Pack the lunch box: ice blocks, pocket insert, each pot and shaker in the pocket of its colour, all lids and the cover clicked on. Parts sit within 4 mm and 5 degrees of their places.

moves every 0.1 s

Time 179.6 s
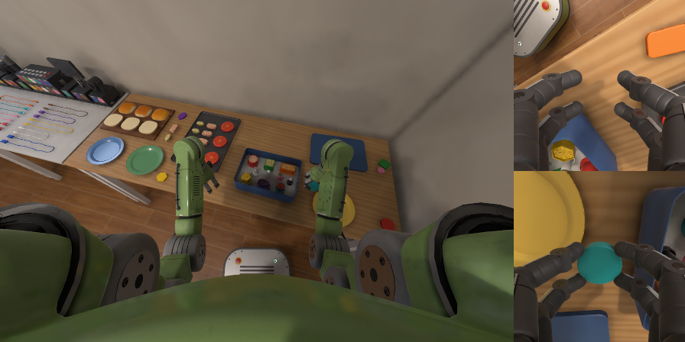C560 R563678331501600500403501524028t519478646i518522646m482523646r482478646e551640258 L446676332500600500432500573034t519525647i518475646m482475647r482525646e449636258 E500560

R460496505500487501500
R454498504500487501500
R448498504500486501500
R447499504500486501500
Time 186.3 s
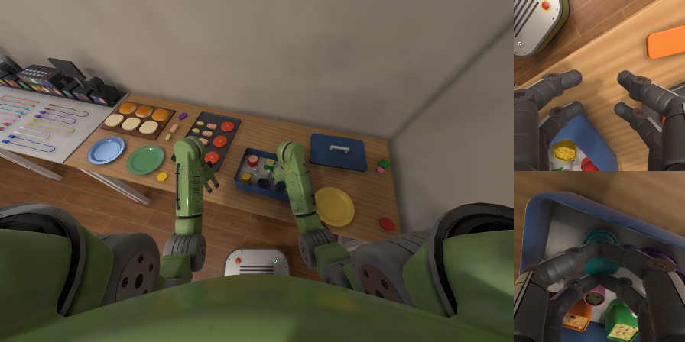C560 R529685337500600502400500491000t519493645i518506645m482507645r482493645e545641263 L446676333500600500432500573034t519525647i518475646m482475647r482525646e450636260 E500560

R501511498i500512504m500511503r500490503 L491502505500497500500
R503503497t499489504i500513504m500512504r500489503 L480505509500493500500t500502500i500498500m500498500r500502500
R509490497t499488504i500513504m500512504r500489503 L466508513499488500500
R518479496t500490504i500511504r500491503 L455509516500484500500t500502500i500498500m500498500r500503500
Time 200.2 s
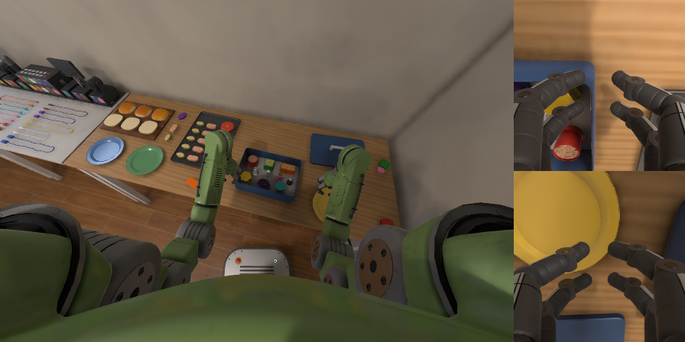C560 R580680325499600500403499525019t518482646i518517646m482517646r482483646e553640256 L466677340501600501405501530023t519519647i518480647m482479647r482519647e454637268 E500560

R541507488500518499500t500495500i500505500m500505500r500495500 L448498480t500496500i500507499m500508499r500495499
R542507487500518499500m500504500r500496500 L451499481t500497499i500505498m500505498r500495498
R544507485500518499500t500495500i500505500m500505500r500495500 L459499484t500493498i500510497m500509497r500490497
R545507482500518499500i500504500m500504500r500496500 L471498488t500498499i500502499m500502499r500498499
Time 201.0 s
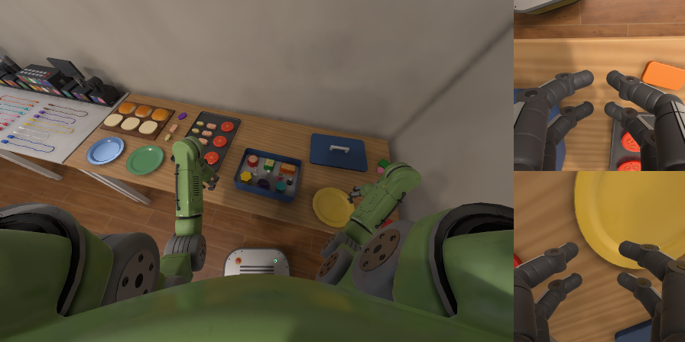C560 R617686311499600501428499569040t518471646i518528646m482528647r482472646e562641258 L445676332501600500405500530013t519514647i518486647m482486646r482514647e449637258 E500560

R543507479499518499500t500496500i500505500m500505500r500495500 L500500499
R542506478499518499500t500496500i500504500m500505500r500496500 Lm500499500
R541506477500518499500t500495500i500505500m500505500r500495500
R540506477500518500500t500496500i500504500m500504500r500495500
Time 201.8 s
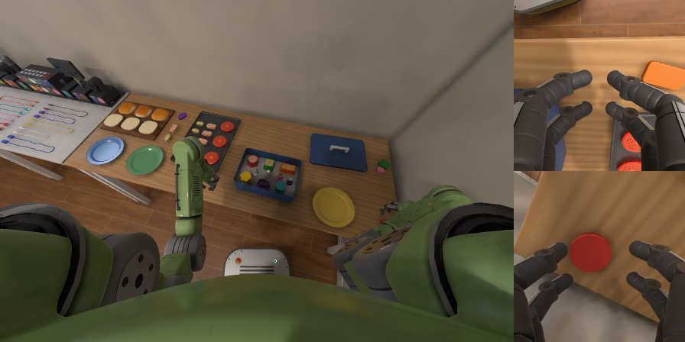C560 R649692293499600501469499595060t518461646i518538646m482538647r482462646e580637259 L445676332500600500405500530014t519515647i518485647m482485647r482515647e449637258 E500560

R513501491500506499500
R505500496
hold
hold
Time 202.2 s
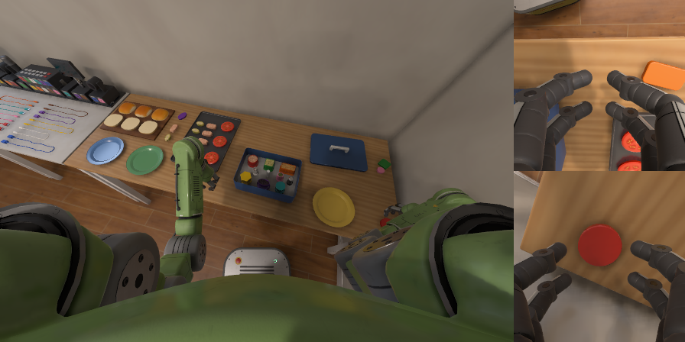C560 R652692292500600501472499596062t518461646i518539646m482539647r482461646e582637259 L445676332500600500405500530014t519515647i518485647m482485647r482515647e449637258 E500560

hold
R499499499
hold
R498498499
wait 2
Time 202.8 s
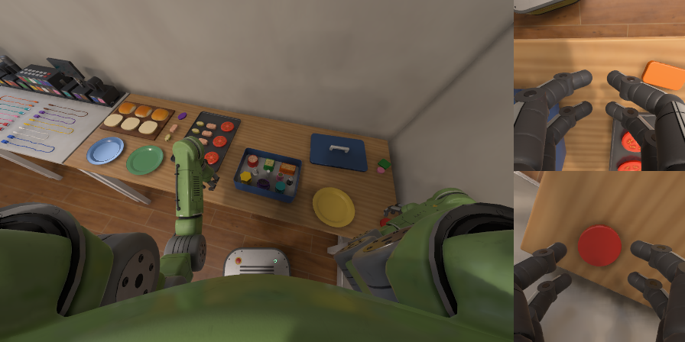C560 R651692292500600501472499596062t518461646i518539646m482539647r482461646e582637259 L445676332500600500405500530014t519515647i518485647m482485647r482515647e449637258 E500560

hold
R498506499
R498514499
R498521499
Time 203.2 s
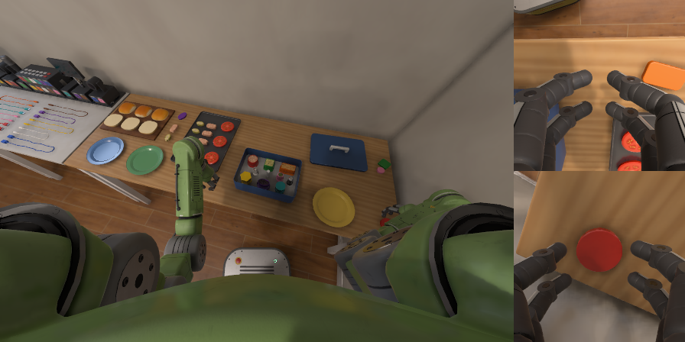C560 R651696292500600500472500596062t518461646i518539646m482539647r482461646e581637259 L445676332500600500405500530014t519515647i518485647m482485647r482515647e449637258 E500560

R498522499
R498518499
R499512500
R499506499
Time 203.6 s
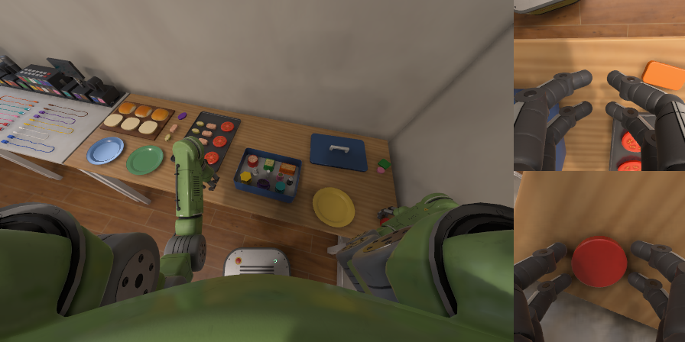C560 R651703292500600500472499596062t518461646i518539646m482539647r482461646e581638259 L445676332500600500405500530014t519515647i518485647m482485647r482515647e449637258 E500560

hold
hold
R499499499499500500500t500503500i500497500m500497500r500503500
Rt500508500i500492500m500492500r500508500
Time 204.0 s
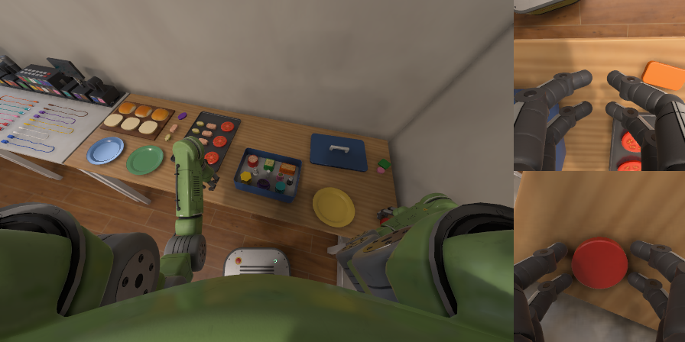C560 R651703292500600500472500596059t518462646i518537646m482538647r482463646e581638259 L445676332500600500405500530014t519515647i518485647m482485647r482515647e449637258 E500560

R499499500500500500500t500512500i500488500m500488500r500512500
Rt500501500i500499500m500498500r500502500
Rt500504499i500494499m500493499r500506499
Rt500507499i500489498m500489498r500511498
Rt500509498i500486497m500486497r500514497
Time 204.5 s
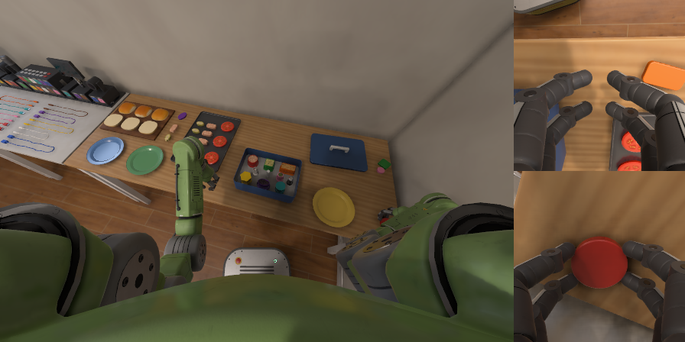C560 R651703292500600500472500596043t519470646i518530646m482530646r482470646e581638259 L445676332500600500405500530014t519515647i518485647m482485647r482515647e449637258 E500560

R500499499
hold
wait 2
R496490501
R490481504500498500500
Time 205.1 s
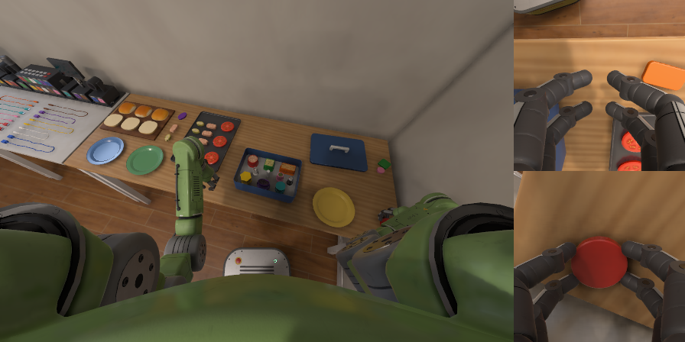C560 R650702292500600500472500596043t519471646i518529646m482530646r482470646e581638259 L445676332500600500405500530014t519515647i518485647m482485647r482515647e449637258 E500560

R477475511501495500500
R464476517501493500500
R454479522501490501500
R451483524501488501500
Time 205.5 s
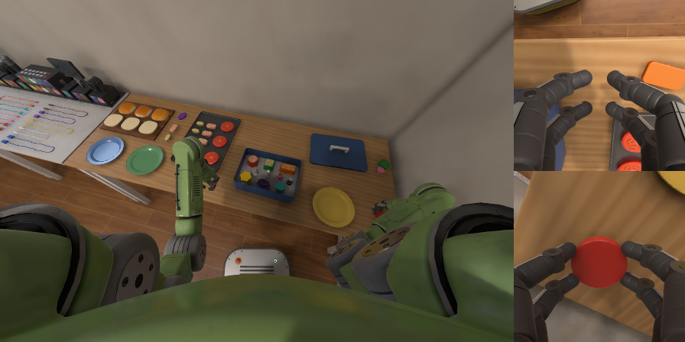C560 R638693299500600501463499593043t519471646i518529646m482530646r482470646e572640258 L445676332500600500405500530014t519515647i518485647m482485647r482515647e449637258 E500560

R450487525501489501500
R450489525501490501500
R449490525501491502500
R449490525501492501500
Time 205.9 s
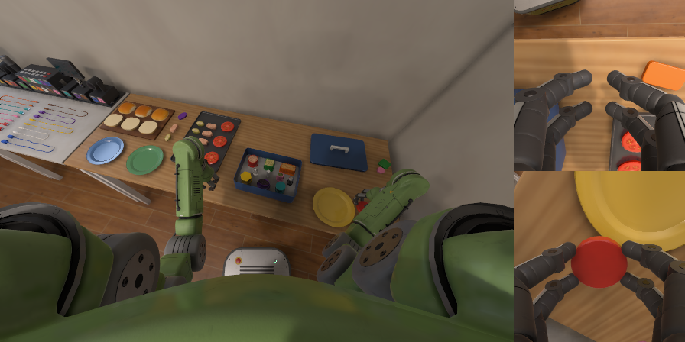C560 R618688309499600502450498587043t519471646i518529646m482530646r482470646e563642257 L446676332500600500405500530014t519515647i518485647m482485647r482515647e449637258 E500560

R449490525501493501500
R450491525501492501500
R450491525501491502500
R450491525501491502500
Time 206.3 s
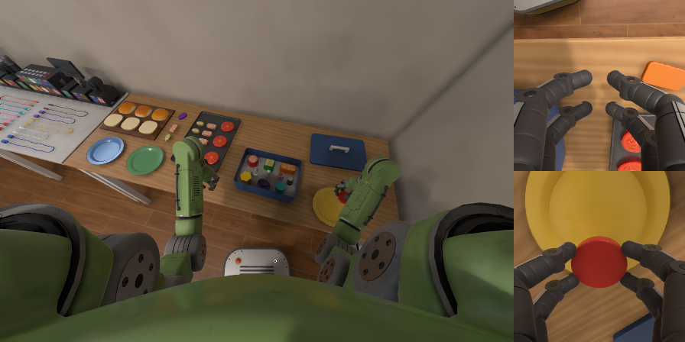C560 R598684320499600503441497580043t519471646i518529646m482530646r482470646e557642256 L446676332500600500405500530014t519515647i518485647m482485647r482515647e449637258 E500560

R449491525501491502500
R450491525501492501500
R450491525501492501500
R450492525501491502500
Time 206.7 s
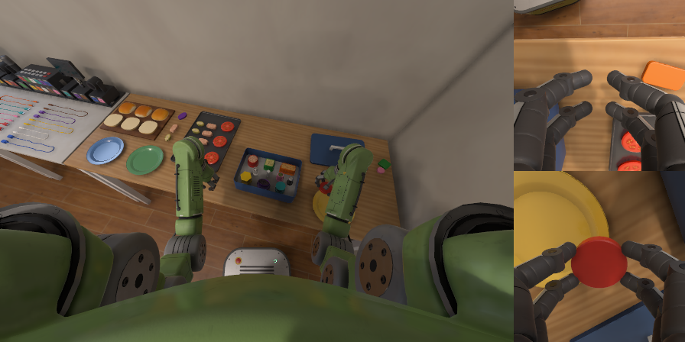C560 R577681330498600503432496573043t519471646i518529646m482530646r482470646e554641259 L446676332500600500405500530014t519515647i518485647m482485647r482515647e449637258 E500560

R449493525501491502500
R449494525501491502500
R449494525502491502500
R450495525502490502500
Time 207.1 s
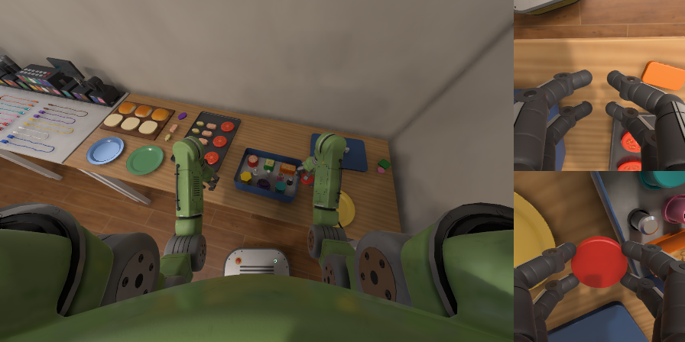C560 R556678341495600504423494563043t519471646i518529646m482530646r482470646e551640266 L446676332500600500405500530014t519515647i518485647m482485647r482515647e449637258 E500560

R450496525501490502500
R450497526501490502500
R450498526501490501500
R450499525501490501500
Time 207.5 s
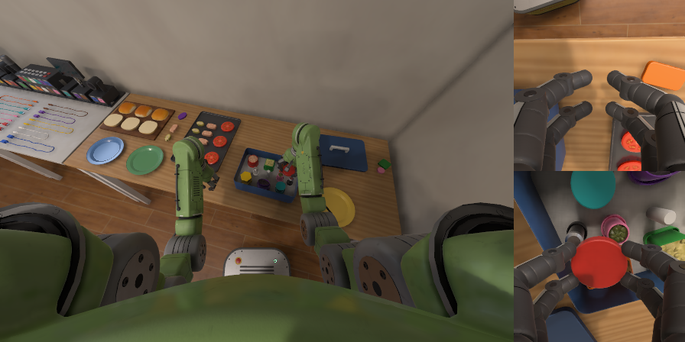C560 R536678352494600503415493552043t519471646i518529646m482530646r482470646e546638276 L446676331500600500405500530014t519515647i518485647m482485647r482515647e449637258 E500560

R450498525501490502500
R450498525501491502500
R450498526501491502500
R450499525502491502500
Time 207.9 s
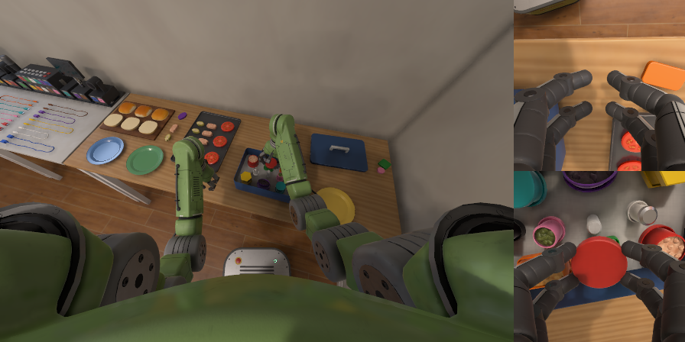C560 R515677362492600502409491540043t519471646i518529646m482530646r482470646e538632287 L446676331500600500405500530014t519515647i518485647m482485647r482515647e449637258 E500560

R453498524502491502500
R457498522501492502500
R468498517501494501500
R480499511501496501500
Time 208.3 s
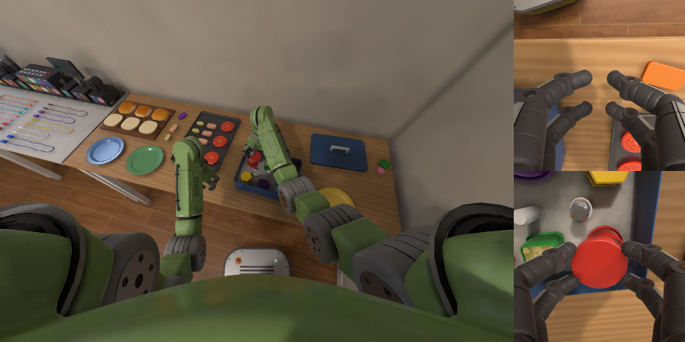C560 R498677371490599502405490529043t519471646i518529646m482530646r482470646e530624297 L446676331500600500405500530014t519515647i518485647m482485647r482515647e450637258 E500560

R491499505
hold
hold
hold
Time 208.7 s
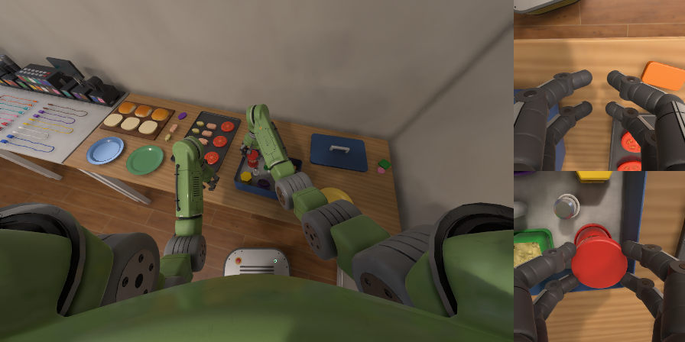C560 R495677373489599502405489528043t519471646i518529646m482530646r482470646e528622299 L446676331500600500405500530014t519515647i518485647m482485647r482515647e450637258 E500560

hold
hold
R502500499
hold
R502499499
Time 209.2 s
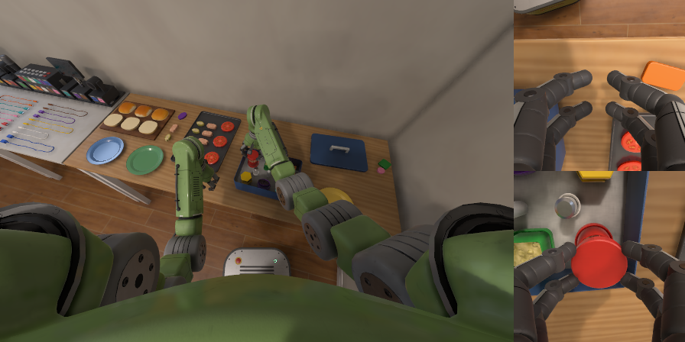C560 R496677373489599503405489528043t519471646i518529646m482530646r482470646e529622299 L446676331500600500405500530014t519515647i518485647m482485647r482515647e450637258 E500560

hold
hold
hold
R502507500
R502514500501500500500
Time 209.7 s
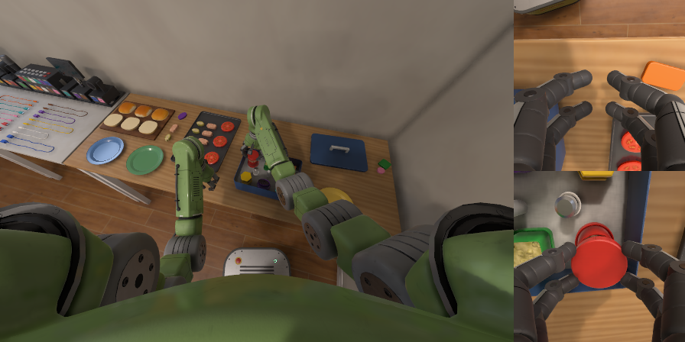C560 R496679373489599503404489528043t519471646i518529646m482530646r482470646e529622299 L446676331500600500405500530014t519515647i518485647m482485647r482515647e450637258 E500560

R502517500
R501514499
R501511499
R501509499t500505499i500492498m500492498r500509498
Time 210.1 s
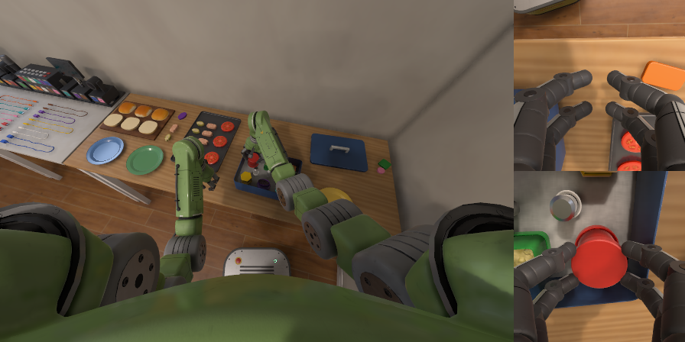C560 R496685373489599503405489528043t519471646i518529646m482530646r482470646e529623298 L446676331500600500405500530014t519515647i518485647m482485647r482515647e450637258 E500560

Rt500502500i500497500m500497500r500503500
R500500499t500499500i500501500m500501500r500499500
Rt500499500i500501500m500501500r500499500
Rt500498500i500502500m500502500r500498500
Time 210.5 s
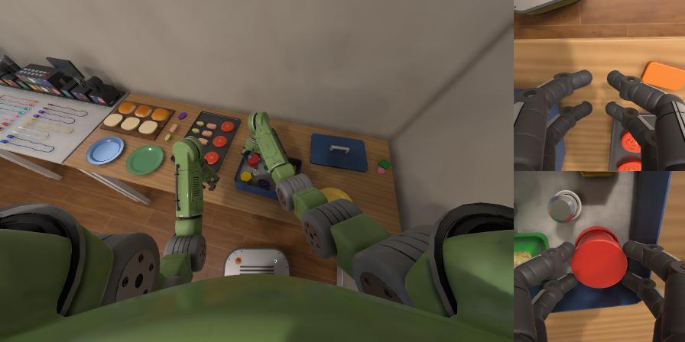C560 R496686373489599503405489528046t519469646i518531646m482532646r482468647e529623298 L446676331500600500405500530014t519515647i518485647m482485647r482515647e450637258 E500560

Rt500498500i500502500m500502500r500498500
Rt500494500i500506500m500506500r500495500
Rt500494500i500506500m500506500r500495500
Ri500505500r500496500
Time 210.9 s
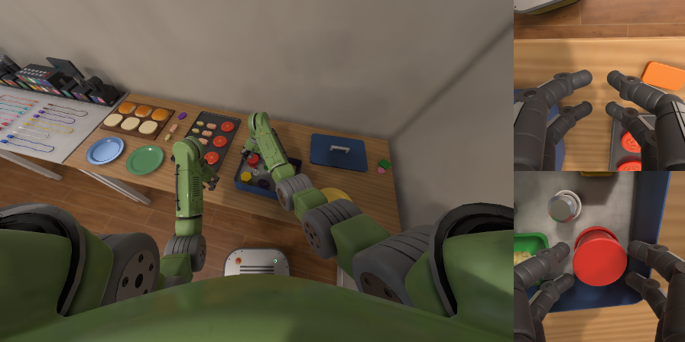C560 R496686373489599503405489528057t519463646i518536646m482537647r482463647e529623298 L446676331500600500405500530014t519515647i518485647m482485647r482515647e450637258 E500560

hold
hold
Rr500499500
Rt500499500
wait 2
R499494500498500494500
R498490500497500489500t500503500i500497500m500497500r500503500
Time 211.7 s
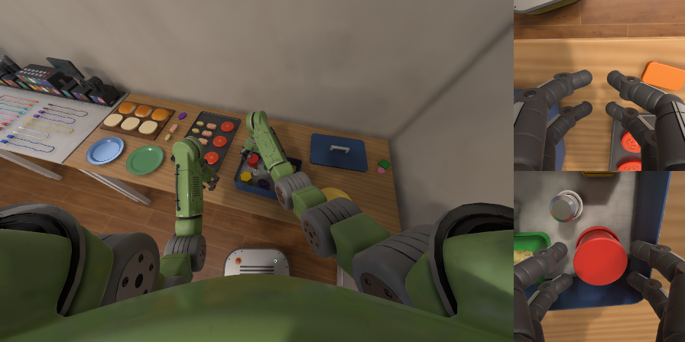C560 R496684374494600502404494528060t519461646i518538646m482538646r482462647e528622299 L446676331500600500405500530014t519515647i518485647m482485647r482515647e449637258 E500560

R498490501498500491500t500508500i500492500m500492500r500508500
Rt500512500i500488500m500488500r500512500
Rt500512500i500488500m500488500r500512500
Rt500512500i500488500m500488500r500512500
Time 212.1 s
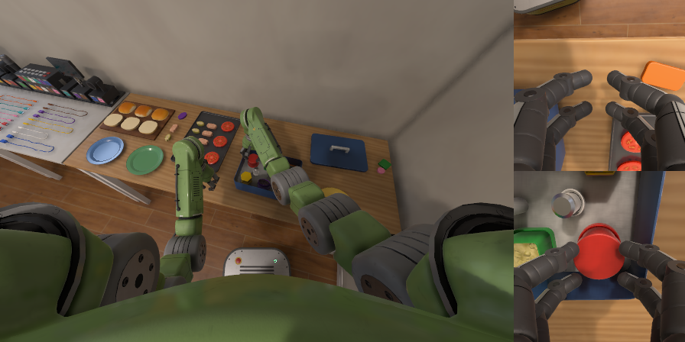C560 R496683374500600500404500528035t519475646i518526646m482526647r482474647e525619302 L446676331501600500405500530014t519515647i518485647m482485647r482515647e450637258 E500560

Rt500502499i500497499m500496499r500504499
Rt500506499i500491498m500491498r500509498
Rt500503500i500497500m500497500r500503500
Rt500502500i500498500m500497500r500503500
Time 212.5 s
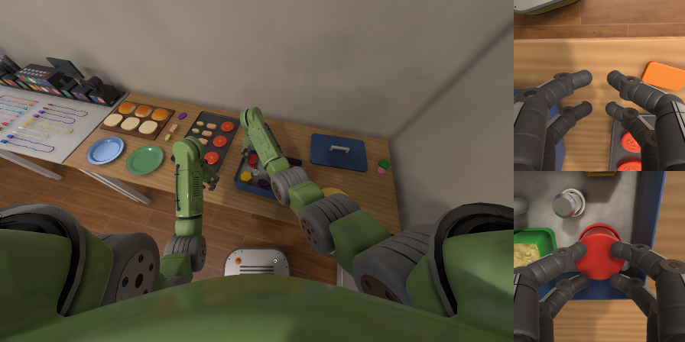C560 R496683374500600500404500528022t519481646i518519646m482519646r482481646e525619302 L446676331500600500405500530014t519515647i518485647m482485647r482515647e450637258 E500560

Rt500500501i500501501m500501501r500499501
R501500498t500501500i500498500m500498500r500502500
R501503498t500505499i500493498m500493498r500507498
R501507499t500501500i500499500m500499500r500501500
R500510499t500499501i500502501m500502501r500498501
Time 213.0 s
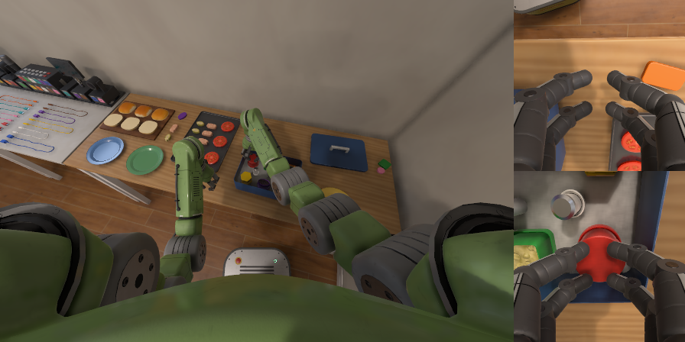C560 R496684374500600500404500528016t519484646i518515645m482515645r482485645e525619302 L446676331500600500405500530014t519515647i518485647m482485647r482515647e449637258 E500560

R501512499
R501515498t499497502i500504502m500505502r500496502
R502518498m500506502r500495502
R502518498t499497502i500505502m500507502
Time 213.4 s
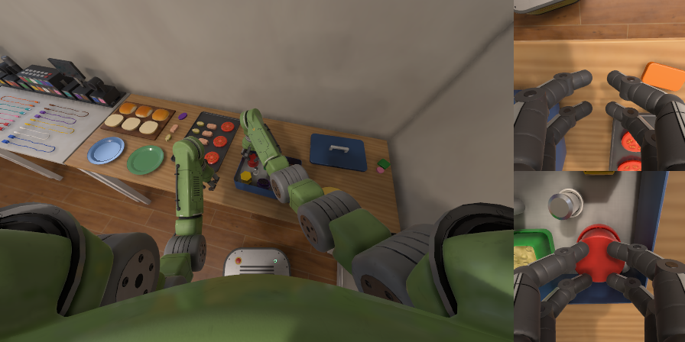C560 R495685376500600501404500528017t519483646i518515645m482515645r482484646e524617305 L446676333500600501405500530014t519515647i518485647m482485647r482515647e449637260 E500560

Rt499496502i500506503r500494502
Ri500507503m500508503
Ri500508503m500509503r500493502
R502517498t499493502i500512503m500512503r500490502
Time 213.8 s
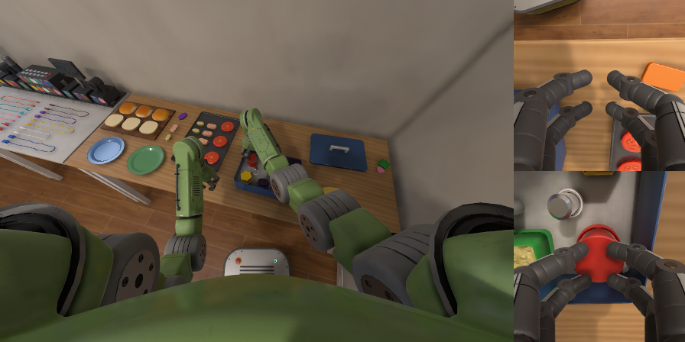C560 R495685376500600501404500528017t519482646i518515645m482515645r482483645e524617305 L446676333500600501405500530014t519515647i518485647m482485647r482515647e449637260 E500560

R502508498t499492502i500513503m500513503r500489502
R505498496i500514503m500514503
R516486490t499492503i500513503m500513503r500490503
R527476483t500497501i500509502r500497501
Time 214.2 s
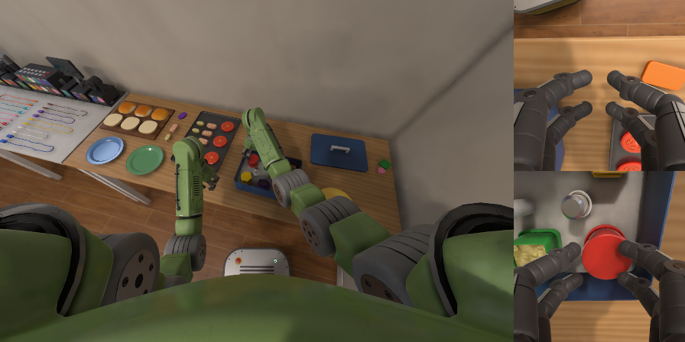C561 R499681371500600500404500528038t518474648i518528648m482529648r482472648e527620300 L446676331501600500405501530014t519515647i518485647m482485647r482515647e450637257 E500560

R539478475t501503499i500498499m500498499r500504499
R547489470i500493498m500493498
R551497469t500504499m500492498r500505499
R551499471t500504499m500496499r500504499
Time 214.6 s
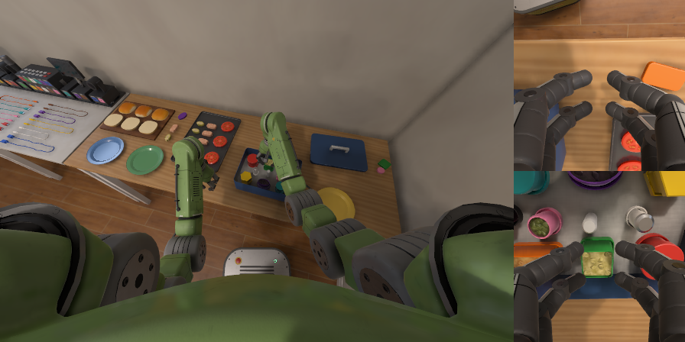C560 R517677361499600501404499528029t518478647i518523647m482523647r482477647e536630289 L446676332501600500405500530014t519515647i518485647m482485647r482515647e449637258 E500560

R551500472t500502499r500502499
R551500471t500505498i500493498m500493498r500507498
R550499470t500501500i500498500m500498500r500502500
R550499469i500498500m500498500r500501500
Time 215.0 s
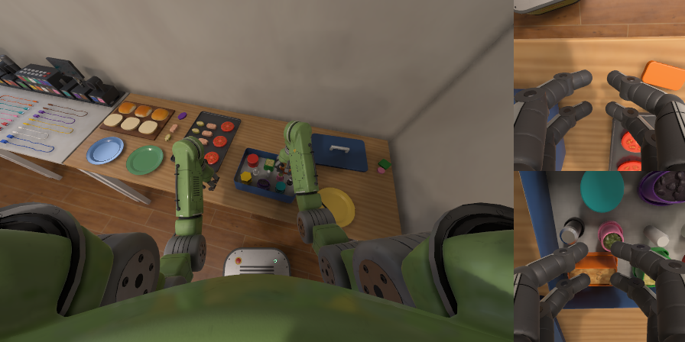C560 R537677349499600501404499528022t518482646i518519646m482520646r482482646e545636276 L446676331501600500405500530014t519515647i518485647m482485647r482515647e449637258 E500560

R551499470t500503500i500494499m500495499r500505499
R551499470t500500501i500499500m500499500r500501500
R550499471t500503499i500495499m500495499r500505499
R550499471t500498500i500503501m500502501r500497501
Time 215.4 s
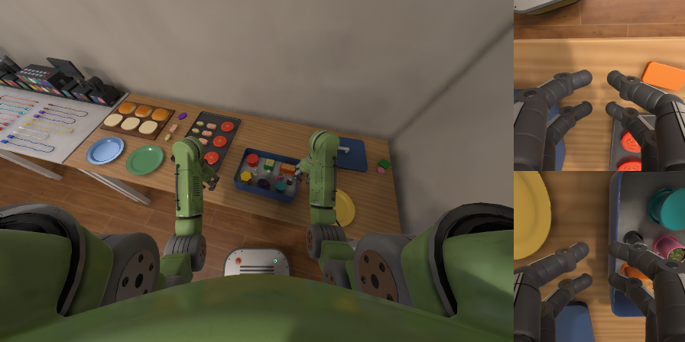C560 R557677338499600501404499528017t518483646i518516646m482516645r482485645e550638265 L446676332500600500405500530014t519515647i518485647m482485647r482515647e449637258 E500560

R550499470t500498500
R550499470t500498501i500503501
R550499470
R550499470
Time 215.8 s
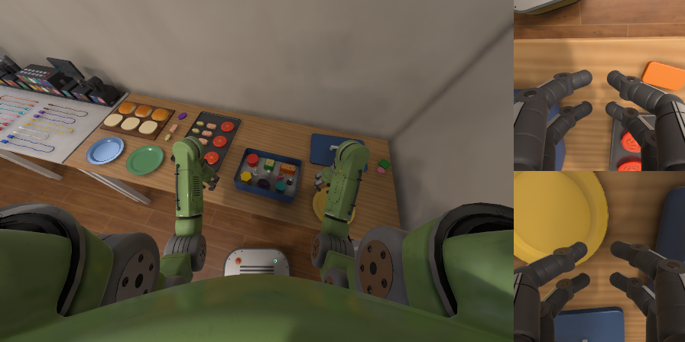C560 R578676326499600501404499528022t518481647i518519646m482519646r482481646e553638257 L446676332500600500405500530014t519515647i518485647m482485647r482515647e449637258 E500560

R550499470
R550499471
R548499472
R544499474
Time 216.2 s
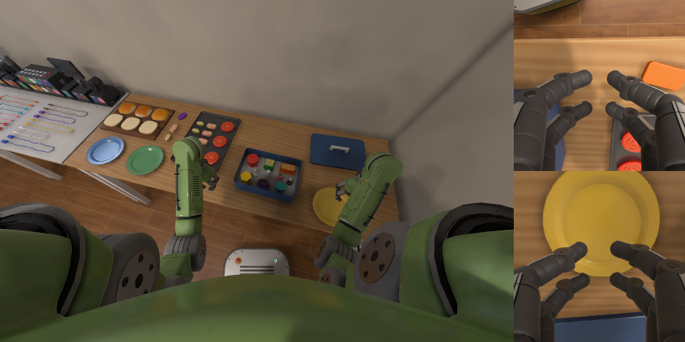C560 R597676314499600501404499528022t518481647i518519647m482519646r482481646e555637254 L446676332500600500405500530014t519515647i518485647m482485647r482515647e449637258 E500560

R533499480
R521499487
R510499493
hold
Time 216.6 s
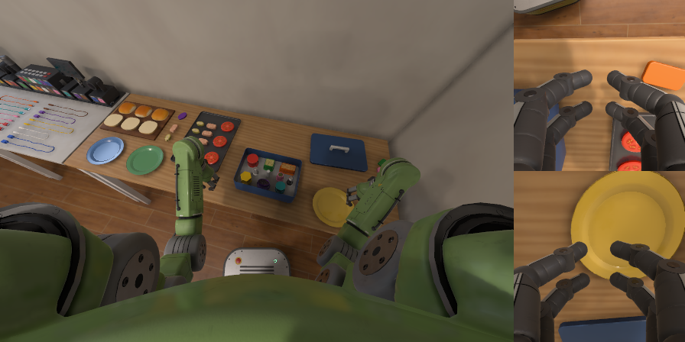C560 R605676310499600501404499528022t518481647i518519647m482519646r482481646e557637254 L445676332500600500405500530014t519515647i518485647m482485647r482515647e449637258 E500560

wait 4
R499500499
hold
hold
R499499499
hold
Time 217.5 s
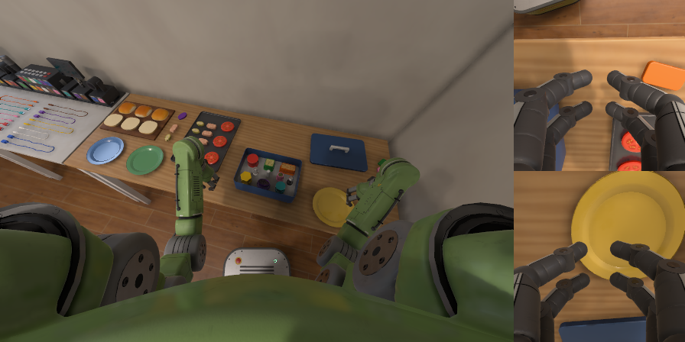C560 R605676310500600500404500528022t518481647i518519647m482519646r482481646e557637254 L446676332500600500405500530014t519515647i518485647m482485647r482515647e449637258 E500560

hold
B502505495
B505512485
B510522473
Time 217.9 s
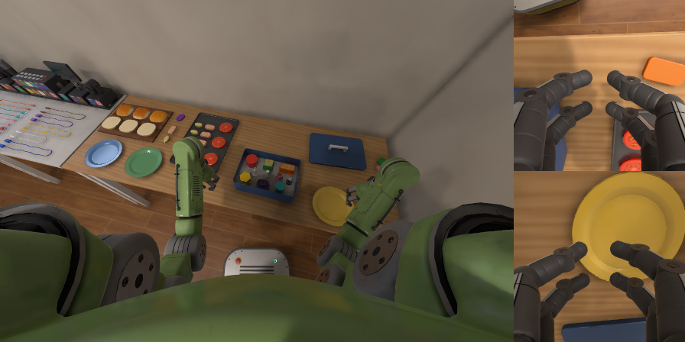C560 R604676310499600500404499528022t518481647i518519647m482519646r482481646e556637255 L445676332500600500405500530014t519515647i518485647m482485647r482515647e448637258 E500560

B514531463
B518540454
B522546445
B525552437
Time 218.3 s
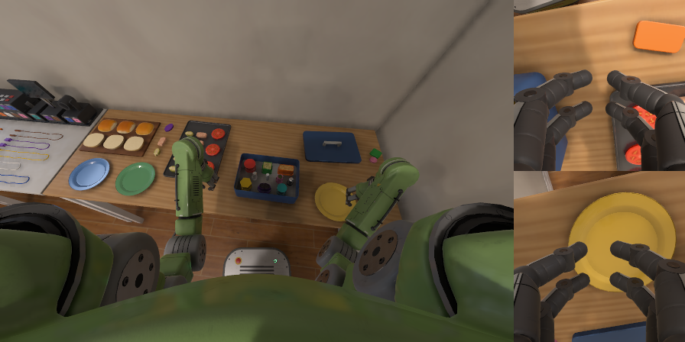C560 R604676310500600501404500528022t518481647i518519647m482519646r482481646e559637254 L445676332500600500405500530014t519515647i518485647m482485647r482515647e451637257 E500560

B528557430
B530561425
B532564422
B532565420
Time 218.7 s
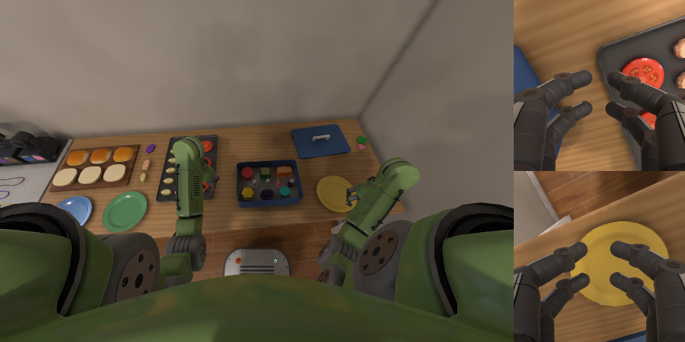C560 R605676310500600500404499528022t518481647i518519647m482519646r482481646e560637254 L445676332500600500405500530014t519515647i518485647m482485647r482515647e451637256 E500560

B533565420
B532563421
B531561425
B528557430
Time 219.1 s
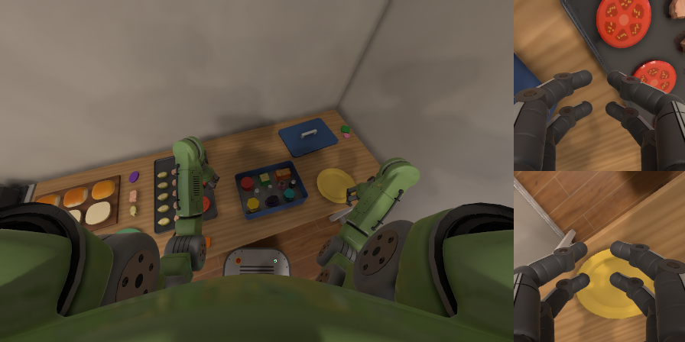C560 R605676310500600500404500528022t518481647i518519647m482519646r482481646e560637254 L446676332501600500405500530014t519515647i518485647m482485647r482515647e452637256 E500560

B526553436
B522546443
B518540452
B514532462
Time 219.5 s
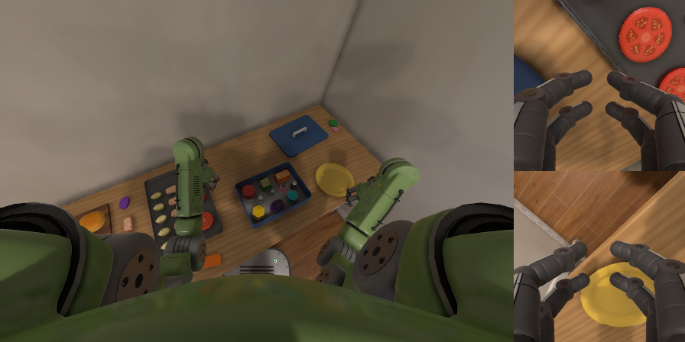C560 R605676309500600500404500528022t518481647i518519647m482519646r482481646e560637253 L446676331501600500405501530014t519515647i518485647m482485647r482515647e452637256 E500560

B510523472
B506513483
hold
hold
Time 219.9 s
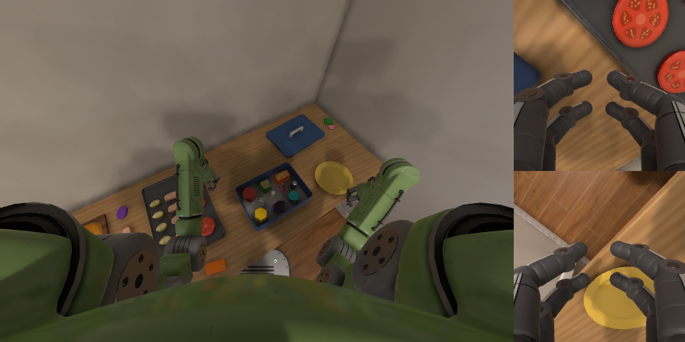C560 R605676309500600500404500528022t518481647i518519647m482519646r482481646e558637253 L446676331501600500405500530014t519515647i518485647m482485647r482515647e450637258 E500560

hold
hold
hold
hold
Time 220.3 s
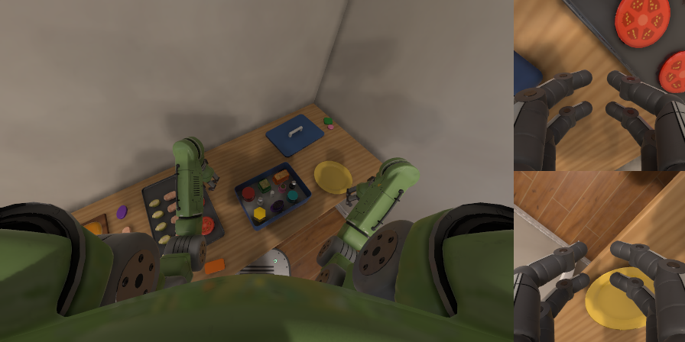C560 R605676310500600500404500528022t518481647i518519647m482519646r482481646e557637254 L445676332500600500405500530014t519515647i518485647m482485647r482515647e449637258 E500560

L489502497500503500500t500501500i500499500m500499500r500501500
L478503494500506500500t500503500i500498500m500498500r500502500
L464504490500510500500t500504500i500497500m500496500r500504500
L453506488500513500500t500502500i500498500m500498500r500502500
